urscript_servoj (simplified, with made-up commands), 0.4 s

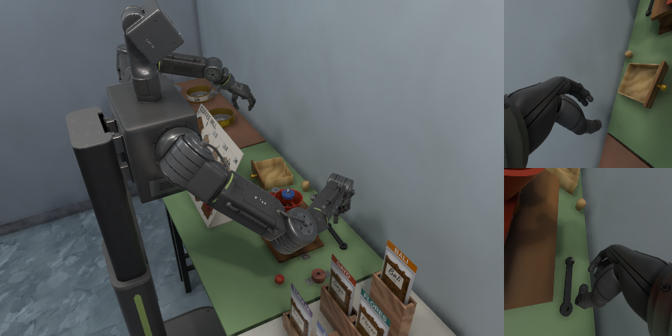R joints 42 25 -57 71 54 -55 -21, 564 -107 83, -4 -15 -99, 60 79 -14, 16, tips 14 18 90, 14 57 92, 5 37 62, -8 34 55, -18 33 50. L joints 55 91 -68 113 73 -38 -9, 473 419 290, 16 25 -95, -84 54 0, 35, tips 13 -15 104, 20 -63 105, 6 -63 105, -8 -34 56, -18 -33 50. Torso joints 822. Base. Camera -107 -988 1058, 32 75 -57, 91 -42 -5
right: servoj([0.7307, 0.4293, -0.9875, 1.2372, 0.9380, -0.9546, -0.3639])
right: rq_move(204)
right: set_thumb([0.014, 0.018, 0.090])
right: set_index([0.014, 0.057, 0.092])
right: set_middle([0.005, 0.037, 0.062])
right: set_ring([-0.008, 0.034, 0.055])
right: set_little([-0.018, 0.033, 0.050])
left: servoj([0.9556, 1.5898, -1.1870, 1.9709, 1.2770, -0.6719, -0.1568])
left: rq_move(144)
left: set_thumb([0.013, -0.015, 0.104])
left: set_index([0.020, -0.063, 0.105])
left: set_middle([0.006, -0.063, 0.105])
left: set_ring([-0.008, -0.034, 0.056])
left: set_little([-0.018, -0.033, 0.050])
set_torso([0.822])
set_base([0.000, 0.000, 0.0000])

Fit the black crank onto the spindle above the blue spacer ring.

right: servoj([0.8009, 0.1815, -1.0018, 0.7841, 1.1445, -0.8923, -0.8012])
right: rq_move(218)
right: set_thumb([0.014, 0.020, 0.090])
right: set_index([0.014, 0.055, 0.091])
right: set_middle([0.005, 0.037, 0.063])
right: set_ring([-0.009, 0.034, 0.055])
right: set_little([-0.018, 0.033, 0.051])
left: servoj([0.9557, 1.5910, -1.1869, 1.9737, 1.2757, -0.6718, -0.1545])
left: set_little([-0.018, -0.033, 0.049])
